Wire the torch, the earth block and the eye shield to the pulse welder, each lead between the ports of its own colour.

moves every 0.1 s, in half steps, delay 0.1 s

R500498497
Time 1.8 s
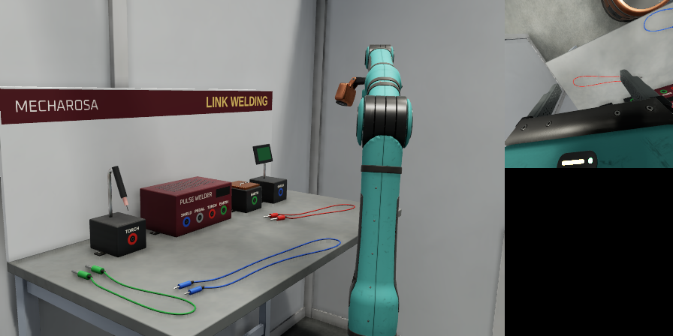C510 R605532649500600500429500429110

E492510
E474535
E449568
E428596
E420607
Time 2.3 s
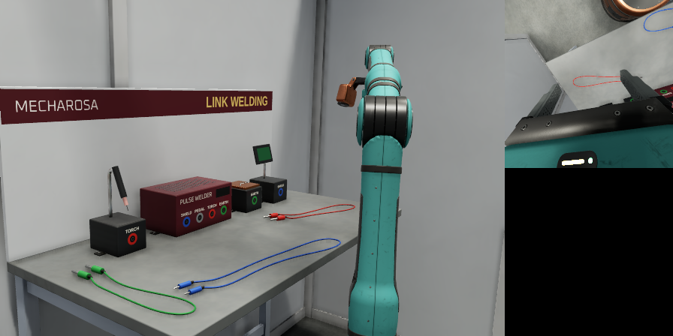C510 R605532649500600500429500429110

E428596
E451566
hold
hold
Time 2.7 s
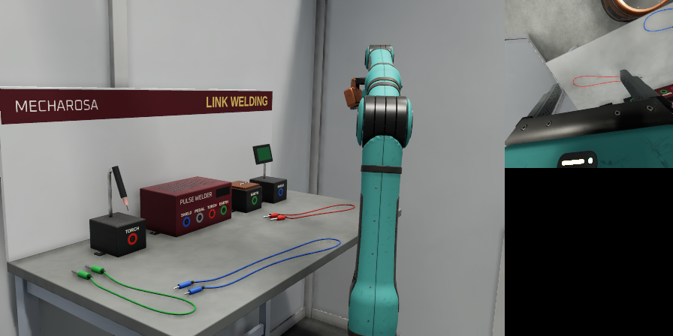C510 R605532649500600500429500429110

hold
hold
hold
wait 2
B496495500
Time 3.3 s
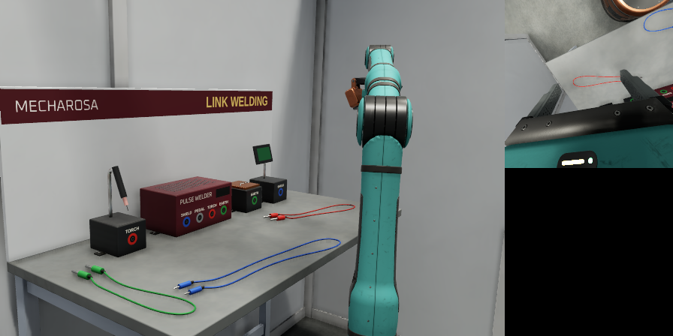C510 R605532649500600500429500429110

B488485500
B477472500
B469461500
B463454500
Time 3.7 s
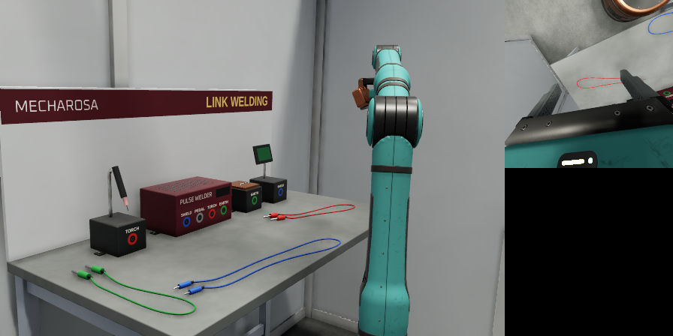C510 R614532650500600500429500429110

B461450501
B460451501
B464454500
R497496494 B469462500
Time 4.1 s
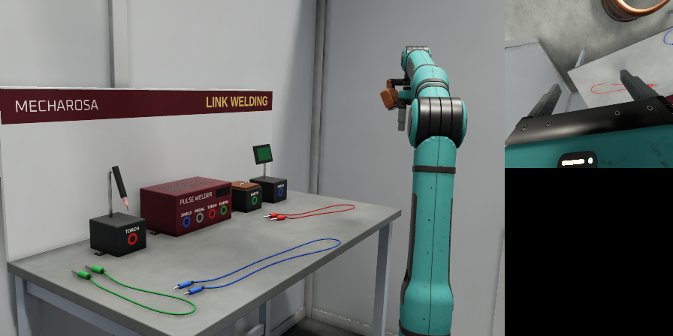C510 R639533653500600500429500429110

B478472500
B487484500
hold
hold
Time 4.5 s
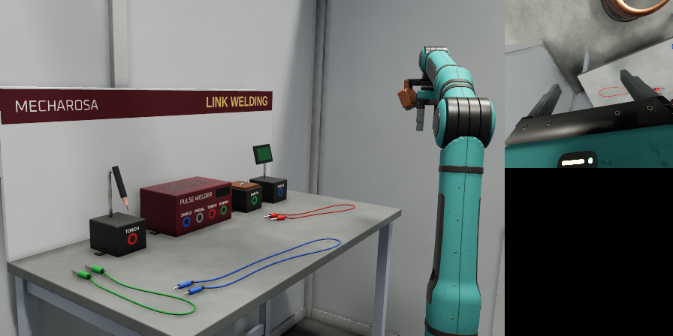C510 R652532654500600500429500429110

hold
hold
hold
hold
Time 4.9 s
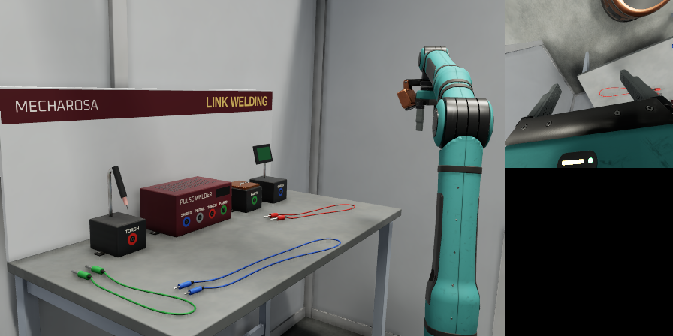C510 R651532654500600500429500429110

hold
R473512496504492504460
R443528497508482508460
R408544495513470513460
R390554495513464518460
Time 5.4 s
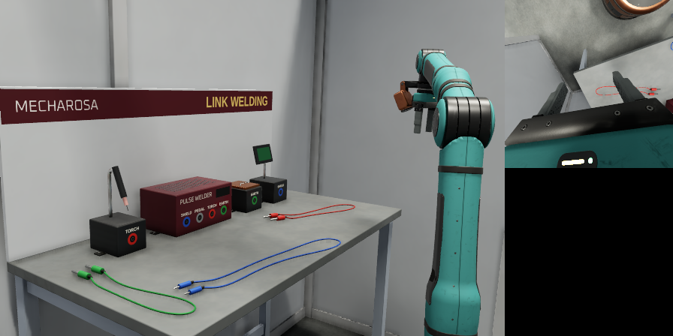C510 R646536654497600503434500425074

R381560495515460521464
R379562495515460524500
R377560494514460525500
R376560492512458525500
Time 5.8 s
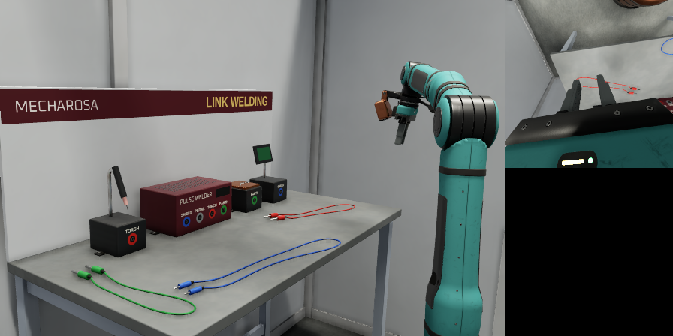C510 R625546654484598509453500412030

R374562493511458526500
R375560491509458527500
R377560491506460525500
R377560490503460526500
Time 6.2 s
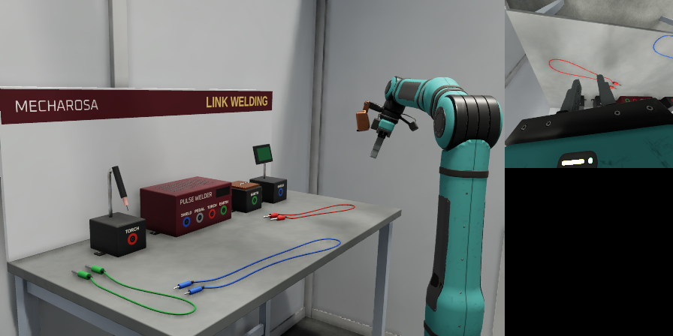C510 R603557653467594508477500403030

R378560490501460526500
R375560490502458528500
R377560488500458528500
R376558486498458528500
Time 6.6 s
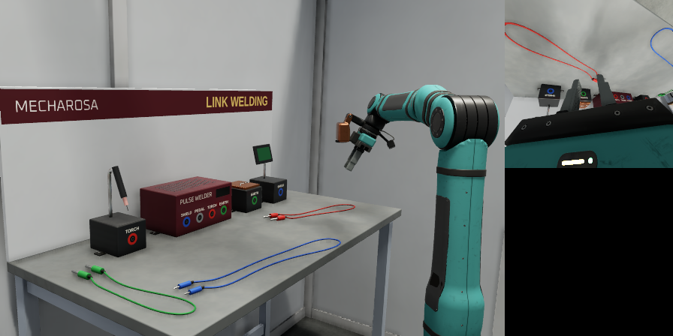C510 R582568651452588499502500400030

R379558486497460528500
R379558487495460528500
R379560485493460527500
R380558486490458524500
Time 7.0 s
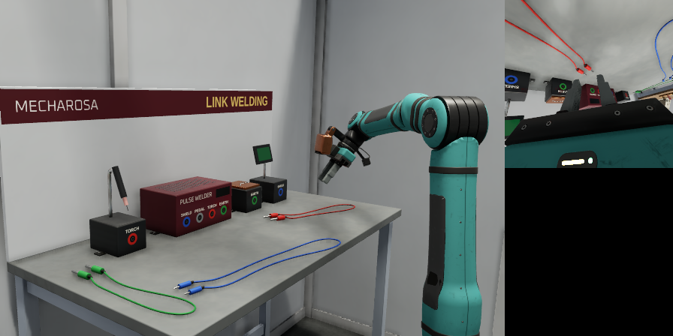C510 R561579649441579485526500403030

R379560485489458524500
R384556485489460524500
R395552486490464522500
R414540487491470518500
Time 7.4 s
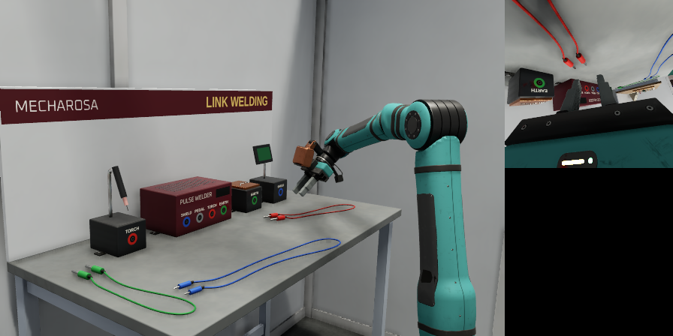C510 R540590647437569465549500413030

R447524492493480512500
R474510495
hold
hold
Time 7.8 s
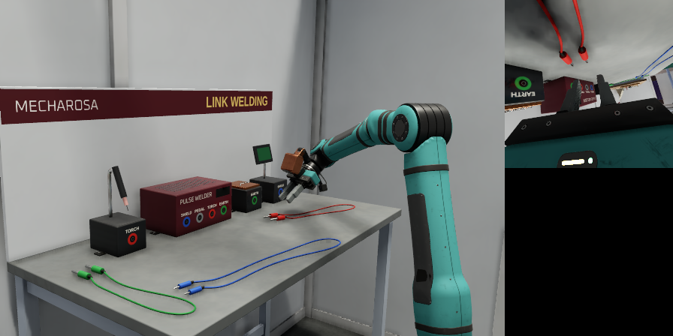C510 R531595646437564455558500419030

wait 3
R501496496
hold
hold
R496518495500500500496
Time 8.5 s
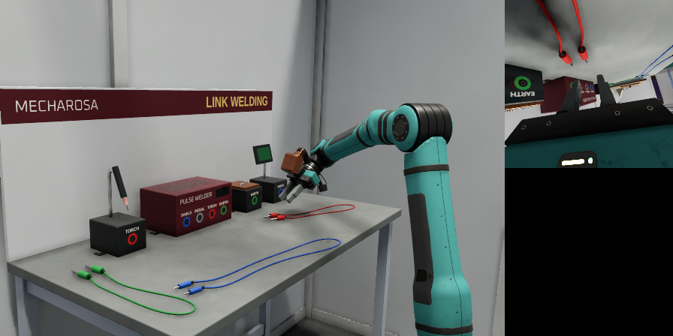C510 R531594646437563455558500419030

R492540494
R489558492
R489558492
R491550491
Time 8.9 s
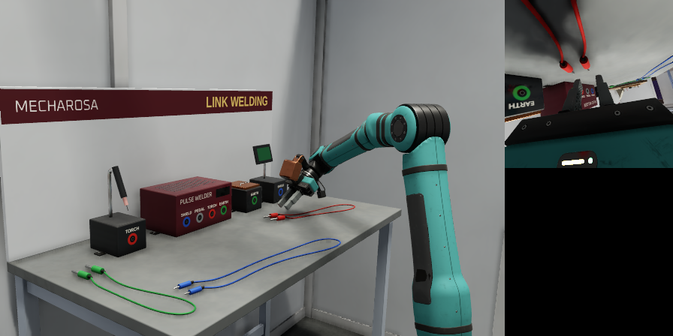C510 R529602645437563455558500419026

R493540493
R495526494
R498514496
R500504497
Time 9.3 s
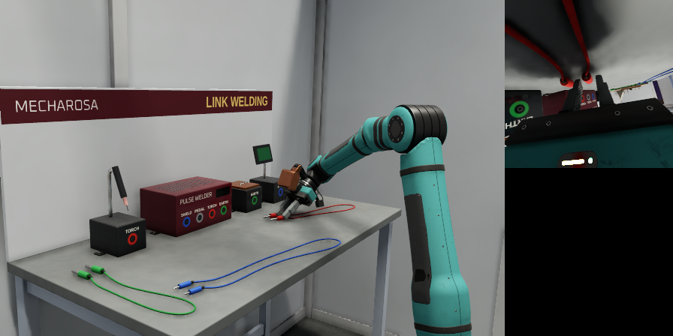C510 R528609644437563455558500419026

hold
hold
R500498497501500498474
hold
hold
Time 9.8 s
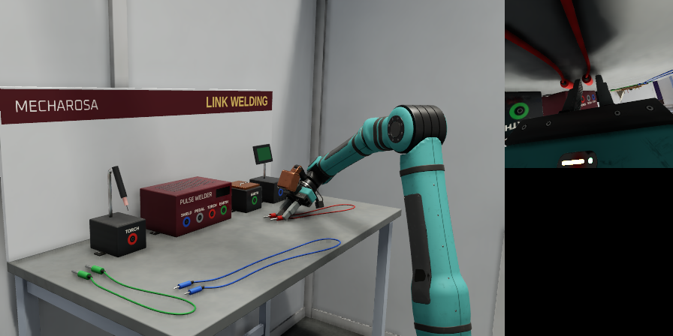C510 R528609644437563455558500419016

hold
R501490498
R501476498
R500458497
R500440497
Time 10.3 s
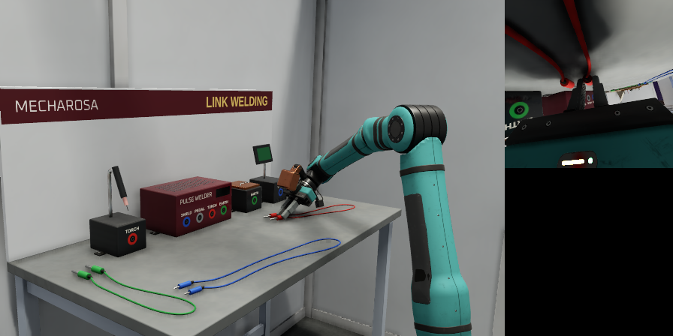C510 R528608644437564455558500419014

R500442497
hold
R500484497
hold
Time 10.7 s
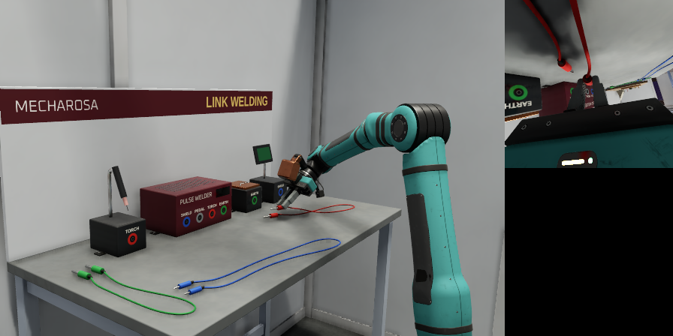C510 R528599644438564455558500419014

hold
hold
R489494487500512500500
R477488476500522500500
R464482460500534500500
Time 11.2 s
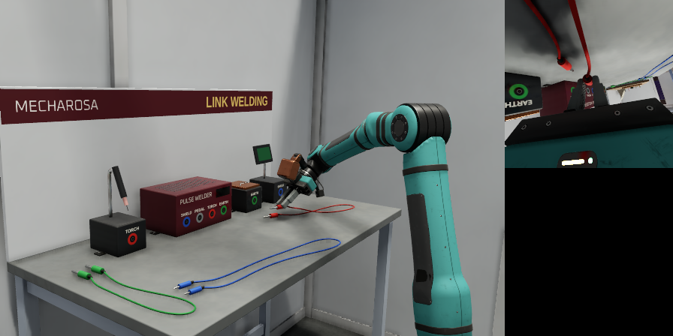C510 R527599644436564457555499417014

R456478453502540501500
R451482449502546501500
R449484449502548501500
R449490449500548500500
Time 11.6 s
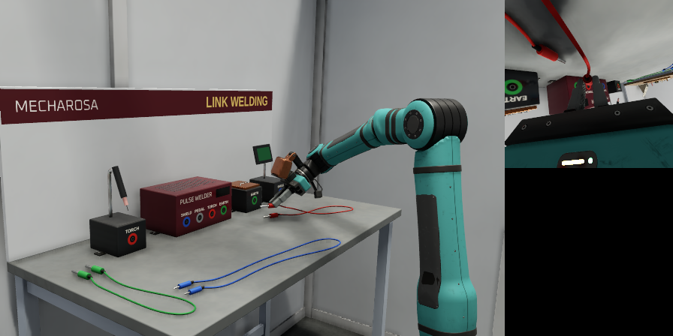C510 R519596636428564474534500406014

R451492449500546500500
R451496449500546502500
R452496447502546502500
R451498447502548500500
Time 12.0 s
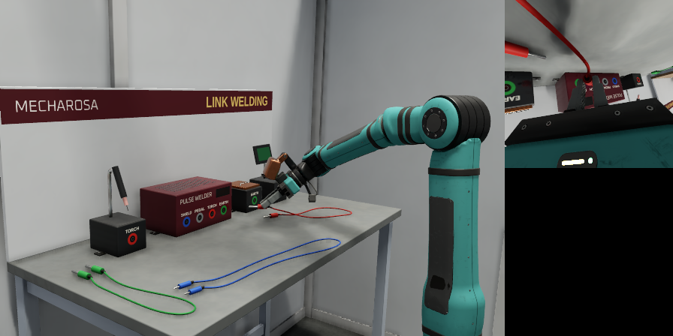C510 R511596627423564495506499400014

R451500447502546500500
R452500446500546500500
R454502447500546500500
R452502450500546500500
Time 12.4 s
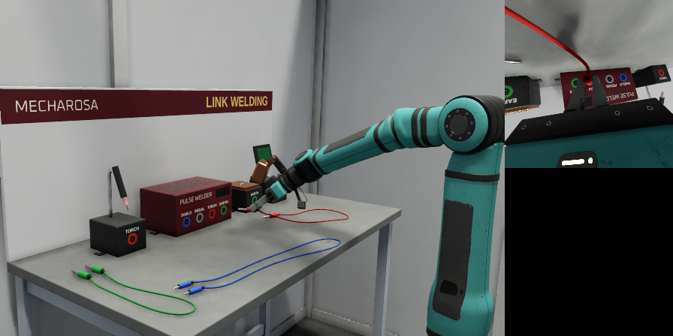C510 R502596618425564517478499402014

R451504455502546499500
R446508472502542499500
R442516490500538500500
R440522510501528502500
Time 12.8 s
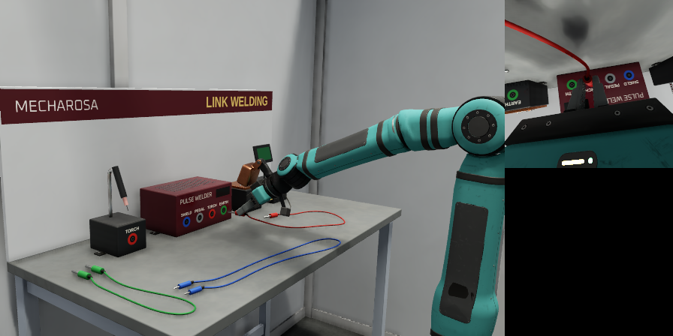C510 R493597612433564537453501412014

R446522522499520503500
R465514520
R483506511
hold
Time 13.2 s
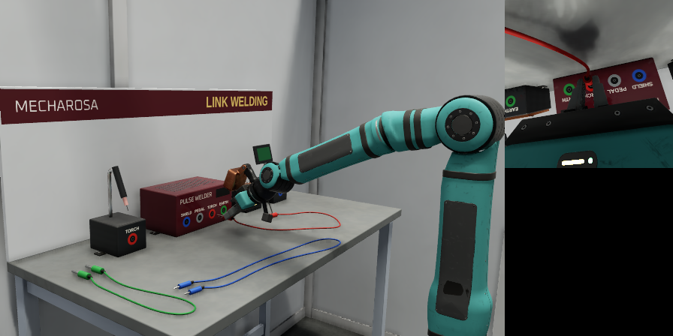C510 R484601615437564544443500418014

hold
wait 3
R503498501
hold
hold
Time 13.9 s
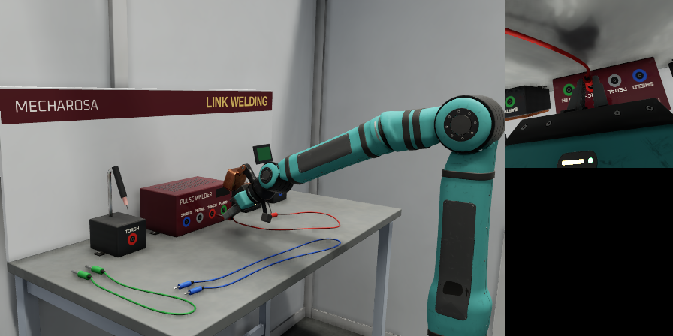C510 R484601615436564544443500418014

hold
R497496507
R489496512502502499500
R486498515
R485498513
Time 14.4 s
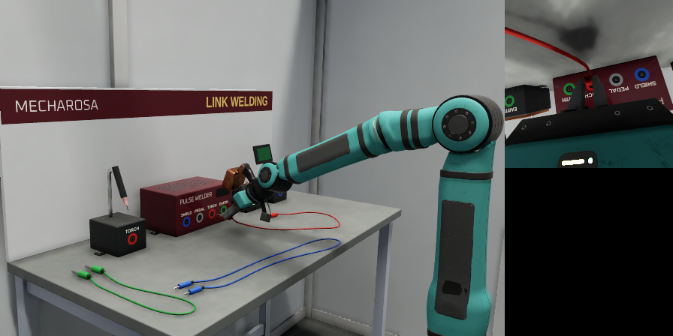C510 R483601617437564544443500418014

R489496508501500502500
R490496507
R492498506
R490498507
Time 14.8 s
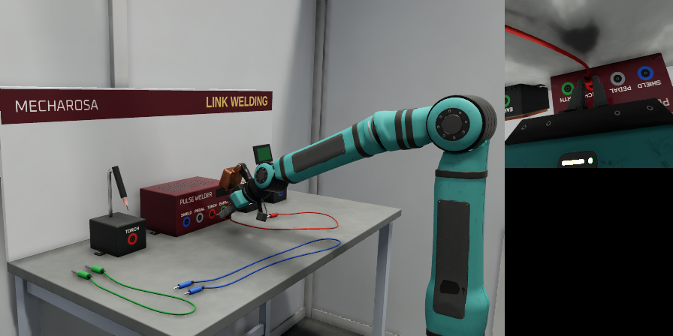C510 R481601618437563545442500418014

R487498509
R484498512
R484498511
R485498510
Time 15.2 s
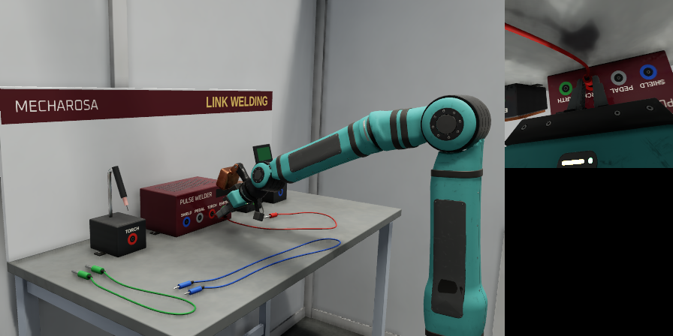C510 R478602620437563545443500418015

R485498510
R484498512
R484498511
R482498513502500503500
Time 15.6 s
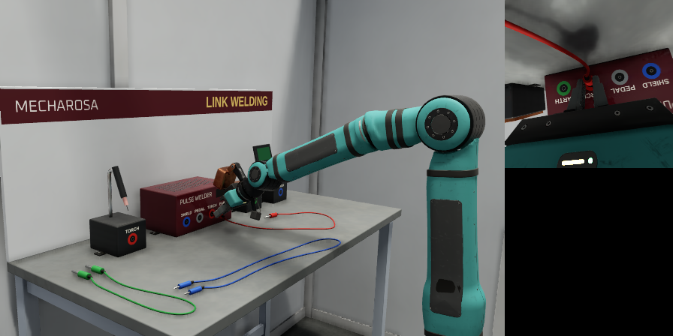C510 R476602621437564544443500418015

R480498514
R480500514
R483500514
hold
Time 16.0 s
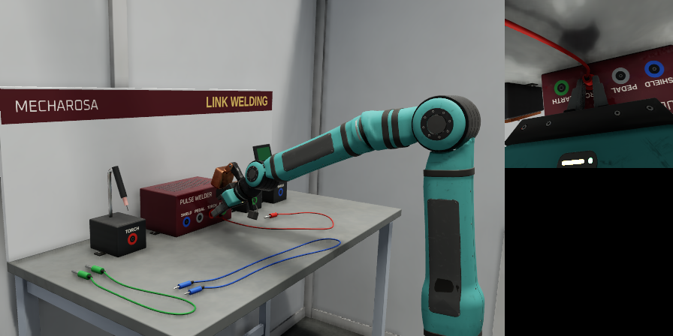C510 R474602623437564544443500418015

R490500510
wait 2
R497498502
R503496498500500500500
R505496497
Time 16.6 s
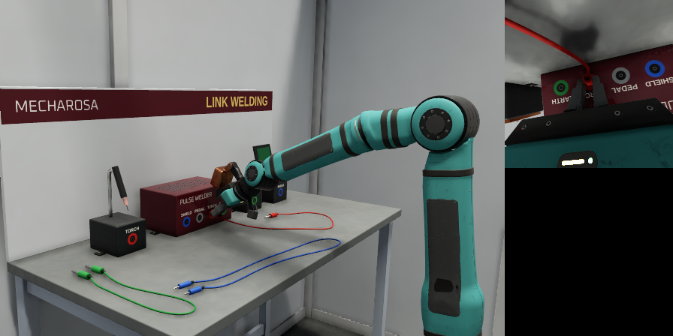C510 R474602623437564544443500418014

hold
hold
R503496498500500500516
hold
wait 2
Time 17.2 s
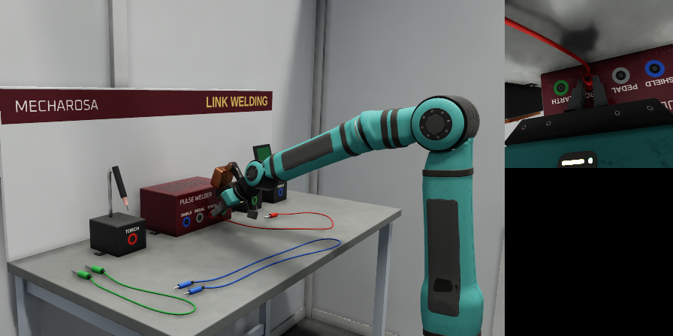C510 R474602623437564544443500418014

hold
hold
R503496498
R511486492
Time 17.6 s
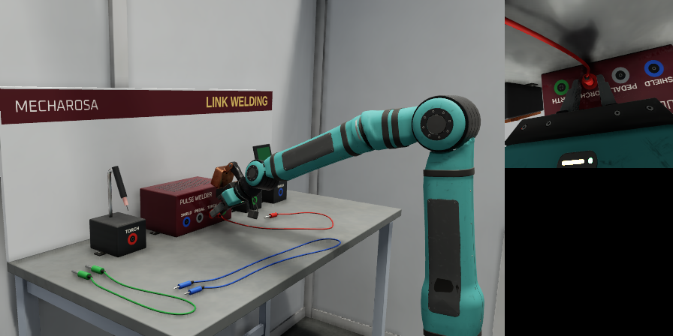C510 R474601623437564544443500418030

R524470486
R545456484501494502500
R560452488501488502500
R563466508500478500500
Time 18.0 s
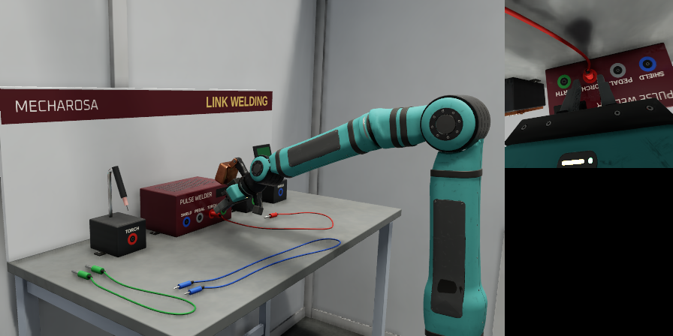C510 R479597621436564543444500417030

R561480524500472500500
R557494540500466500500
R561498549501462502500
R565500551501458502500
